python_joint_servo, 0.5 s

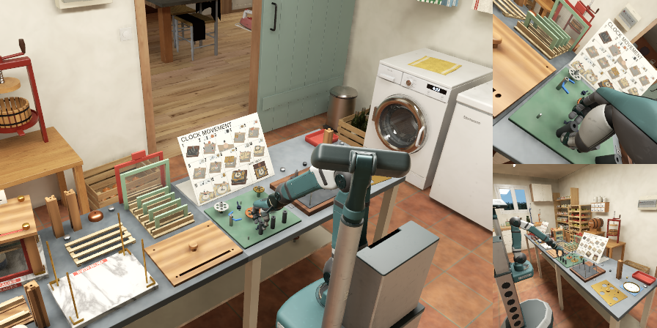R joints 5 -2 137 8 0, 475 -18 61, 0 0 -100, 100 -8 0, 28, tips 15 25 124, 22 68 125, 4 69 126. Torso joints 471. Base. Camera -564 890 1186, 66 -53 -53, -61 -79 3
arm.servo_j([0.080, -0.031, 2.394, 0.134, -0.002])
arm.gripper.move(0.028)
arm.move_thumb(0.015, 0.025, 0.124)
arm.move_index(0.022, 0.068, 0.125)
arm.move_middle(0.004, 0.069, 0.126)
torso.move(0.471)
base.move(0.000, 0.000, 0.000)

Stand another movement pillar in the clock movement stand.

arm.gripper.move(0.010)
arm.move_thumb(0.015, 0.034, 0.124)
arm.move_index(0.022, 0.060, 0.125)
arm.move_middle(0.004, 0.056, 0.126)
